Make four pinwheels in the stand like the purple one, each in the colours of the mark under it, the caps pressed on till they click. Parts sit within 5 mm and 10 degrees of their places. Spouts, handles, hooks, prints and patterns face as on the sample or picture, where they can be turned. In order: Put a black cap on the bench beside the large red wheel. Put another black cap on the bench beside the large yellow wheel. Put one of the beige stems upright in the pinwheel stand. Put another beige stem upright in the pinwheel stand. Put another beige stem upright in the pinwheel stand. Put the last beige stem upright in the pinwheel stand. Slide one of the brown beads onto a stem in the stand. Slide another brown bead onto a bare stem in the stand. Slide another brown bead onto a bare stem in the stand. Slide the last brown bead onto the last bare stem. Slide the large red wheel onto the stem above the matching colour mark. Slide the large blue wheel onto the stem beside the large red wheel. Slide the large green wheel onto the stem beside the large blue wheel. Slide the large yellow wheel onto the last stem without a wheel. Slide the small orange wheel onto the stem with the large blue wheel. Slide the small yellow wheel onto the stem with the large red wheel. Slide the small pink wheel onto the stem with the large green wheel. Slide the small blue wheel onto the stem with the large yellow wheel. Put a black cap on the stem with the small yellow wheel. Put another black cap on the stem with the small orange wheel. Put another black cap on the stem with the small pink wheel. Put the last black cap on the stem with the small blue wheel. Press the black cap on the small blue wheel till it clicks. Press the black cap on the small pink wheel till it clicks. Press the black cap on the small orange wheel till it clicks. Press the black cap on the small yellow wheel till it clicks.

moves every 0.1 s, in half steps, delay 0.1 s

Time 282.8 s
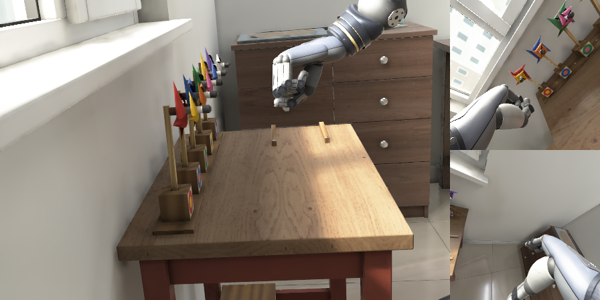C517 R596492651500600500424500565096t515488623i521606624m504606625r487607622l472604602e682483656 L522551467469592477595528486000t535435603i521458564m505460564r490462558l478463555e560446431

hold
Li500501501
Lt499510509i499506519m500501508r500501503
Lt495534522i500493548m500495532r500503522l502505508
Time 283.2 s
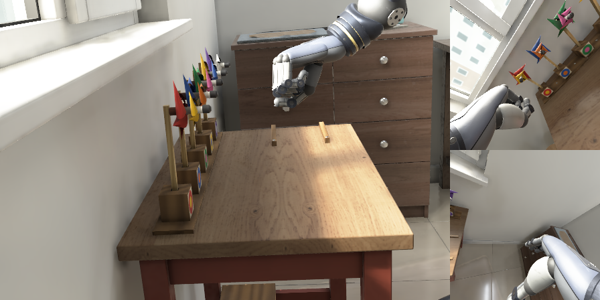C517 R596492651500600500424500565096t515488623i521606624m504606625r487607622l472604602e682483656 L522551467469592477595528486000t535435603i521458564m505460564r490462558l478463555e560446431

Lt491558522i502458559m499469555r498483552l500498534
Lt486562511i504433542m499436551r497445559l496468552
Lt486546501i500445514m499439529r497430539l491437540
Lt488525496m500464507r499447512l492438515
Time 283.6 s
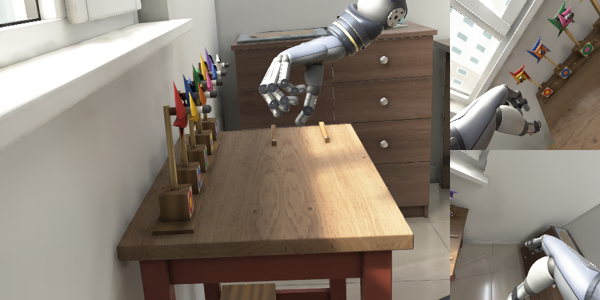C517 R596492651500600500424500565096t515488623i521606624m504606625r487607622l472604602e682483656 L522551467469592477595528486043t527487627i522424627m504434619r489448610l478462590e560446431

Li498490497m500486499r500476499l499465497
Lr500492499l501486495
hold
hold
